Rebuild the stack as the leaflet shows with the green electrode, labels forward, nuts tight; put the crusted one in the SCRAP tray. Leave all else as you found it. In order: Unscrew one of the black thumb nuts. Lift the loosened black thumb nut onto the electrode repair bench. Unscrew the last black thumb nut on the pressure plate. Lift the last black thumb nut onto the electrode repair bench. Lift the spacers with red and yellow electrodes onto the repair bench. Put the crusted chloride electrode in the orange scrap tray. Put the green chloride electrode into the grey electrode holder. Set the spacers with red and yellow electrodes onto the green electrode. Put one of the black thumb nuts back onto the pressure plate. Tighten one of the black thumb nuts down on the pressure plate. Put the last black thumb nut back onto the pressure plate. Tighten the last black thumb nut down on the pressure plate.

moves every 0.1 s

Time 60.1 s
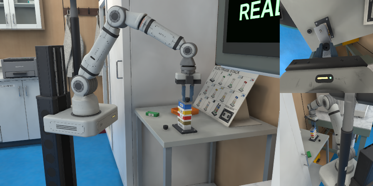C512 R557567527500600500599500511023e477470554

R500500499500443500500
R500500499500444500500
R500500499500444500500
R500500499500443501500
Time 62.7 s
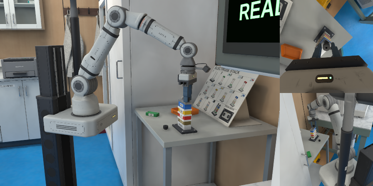C512 R557567527500600500446500416033e477470555

R500500500500546500500
R500500500500556500500
R500499500500556500500
R500499500500556500500
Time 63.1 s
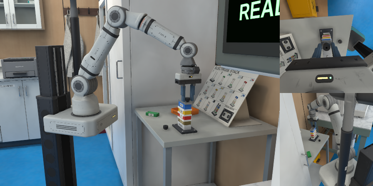C512 R557567527500600500402500482033e477470554

R500500500499557500500
R500500500499557500500
R500500500500556500500
R499500500500556500500
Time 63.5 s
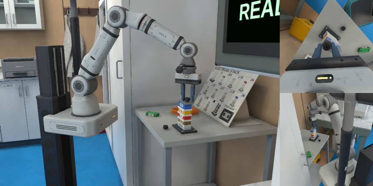C512 R557567527500600500421500561033e477470555

R499500500500556500500
R500499500500556500500
R500499500500557500500
R500500500500557500500
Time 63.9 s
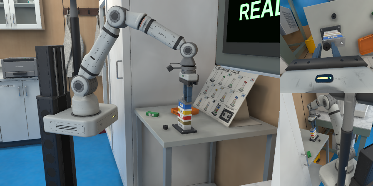C512 R557567527500600500492500600033e477470554

R500500500500556500500
R500500500500556500500
R500500500499556500500
R500500500499557500500
